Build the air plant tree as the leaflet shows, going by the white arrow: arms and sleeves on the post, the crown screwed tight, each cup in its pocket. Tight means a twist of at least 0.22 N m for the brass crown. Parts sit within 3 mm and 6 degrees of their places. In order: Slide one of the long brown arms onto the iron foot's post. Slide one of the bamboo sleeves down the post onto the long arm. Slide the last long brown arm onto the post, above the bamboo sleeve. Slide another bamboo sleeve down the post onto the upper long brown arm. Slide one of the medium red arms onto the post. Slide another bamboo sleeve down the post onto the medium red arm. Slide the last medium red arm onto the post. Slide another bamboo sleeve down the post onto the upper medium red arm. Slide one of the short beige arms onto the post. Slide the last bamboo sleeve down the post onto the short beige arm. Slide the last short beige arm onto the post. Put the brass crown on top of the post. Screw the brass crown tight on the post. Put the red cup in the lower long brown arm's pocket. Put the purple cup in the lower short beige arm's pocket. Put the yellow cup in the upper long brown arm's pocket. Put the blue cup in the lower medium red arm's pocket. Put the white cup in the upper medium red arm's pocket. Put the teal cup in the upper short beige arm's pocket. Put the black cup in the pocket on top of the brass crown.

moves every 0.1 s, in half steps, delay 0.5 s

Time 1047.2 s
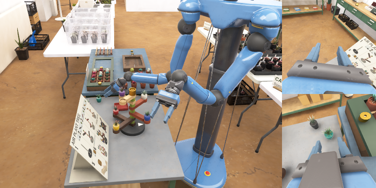C532 R434730614423563494492500600056e558684606 L521652442456550426414500551056e607668513

R484512498
R493506498
hold
hold
R501498501500500500476
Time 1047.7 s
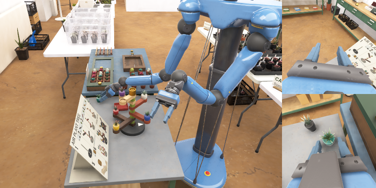C532 R424740613423563494492500600056e546681607 L521652442456550426414500551056e607668513

hold
hold
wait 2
R500500500
hold
R500500500500500500492
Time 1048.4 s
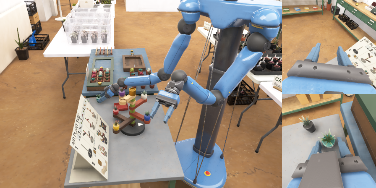C532 R423741613423563494492500600056e545680607 L521652442456550426414500551056e607668513

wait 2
R500488500
R500474500
R501452499
R503432492500496500500
R511420471500484497500
R521416447500472494500
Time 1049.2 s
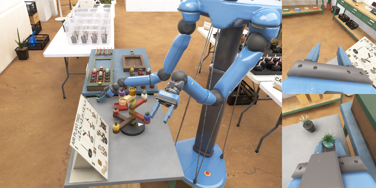C532 R423740613423563494492500600038e545681607 L521652442456550426414500551056e607668513

R529420429502466496500
R534426416502466496500
R534428411499470496500
R533428409500474497500
R534428408500476497500
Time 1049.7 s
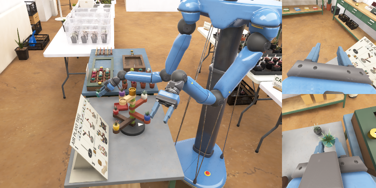C532 R425725608425565488485500599038e548682607 L521652442456550426414500551056e607668513

R534428408500478497500
R533428409500478497500
R534428408500478497500
R537430408500478497500
R542436408500478497500
